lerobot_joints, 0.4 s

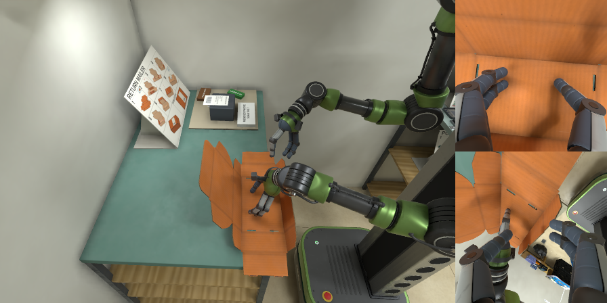R joints 13 -18 116 63 -63 127, 442 -143 966, 24 49 -84, -77 -43 -47, 60, tips 0 -40 145, 12 37 146, -12 37 146. L joints -25 0 92 27 -55 96, 536 7 882, 49 7 -87, 3 -100 -6, 75, tips 0 47 145, 12 -46 147, -12 -45 147. Torso joints 739. Base. Camera 590 497 1646, 5 -69 -73, -100 -5 -2
{"right_j1.pos": 13.5, "right_j2.pos": -18.3, "right_j3.pos": 115.8, "right_j4.pos": 62.7, "right_j5.pos": -62.8, "right_j6.pos": 127.1, "right_grip.pos": 48, "right_thumb_x.pos": 0.0, "right_thumb_y.pos": -39.6, "right_thumb_z.pos": 145.2, "right_index_x.pos": 11.5, "right_index_y.pos": 37.4, "right_index_z.pos": 146.1, "right_middle_x.pos": -11.5, "right_middle_y.pos": 37.4, "right_middle_z.pos": 146.3, "left_j1.pos": -24.6, "left_j2.pos": -0.2, "left_j3.pos": 92.2, "left_j4.pos": 27.2, "left_j5.pos": -54.8, "left_j6.pos": 96.2, "left_grip.pos": 60, "left_thumb_x.pos": 0.0, "left_thumb_y.pos": 46.8, "left_thumb_z.pos": 145.4, "left_index_x.pos": 11.5, "left_index_y.pos": -45.5, "left_index_z.pos": 146.8, "left_middle_x.pos": -11.5, "left_middle_y.pos": -45.4, "left_middle_z.pos": 146.8, "t1.pos": 739.0, "forward.pos": 0.0, "left.pos": 0.0, "turn_left.pos": 0.0}

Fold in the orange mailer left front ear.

{"right_j1.pos": 17.6, "right_j2.pos": -12.9, "right_j3.pos": 108.1, "right_j4.pos": 66.9, "right_j5.pos": -56.8, "right_j6.pos": 141.0, "right_grip.pos": 48, "right_thumb_x.pos": 0.0, "right_thumb_y.pos": -40.3, "right_thumb_z.pos": 144.9, "right_index_x.pos": 11.5, "right_index_y.pos": 37.8, "right_index_z.pos": 146.1, "right_middle_x.pos": -11.5, "right_middle_y.pos": 37.7, "right_middle_z.pos": 146.3, "left_j1.pos": -24.1, "left_j2.pos": -0.1, "left_j3.pos": 90.5, "left_j4.pos": 28.6, "left_j5.pos": -54.5, "left_j6.pos": 94.6, "left_grip.pos": 60, "left_thumb_x.pos": 0.0, "left_thumb_y.pos": 47.6, "left_thumb_z.pos": 145.6, "left_index_x.pos": 11.5, "left_index_y.pos": -45.9, "left_index_z.pos": 146.8, "left_middle_x.pos": -11.5, "left_middle_y.pos": -43.6, "left_middle_z.pos": 148.4, "t1.pos": 738.1, "forward.pos": -0.2, "left.pos": 0.0, "turn_left.pos": 0.0}
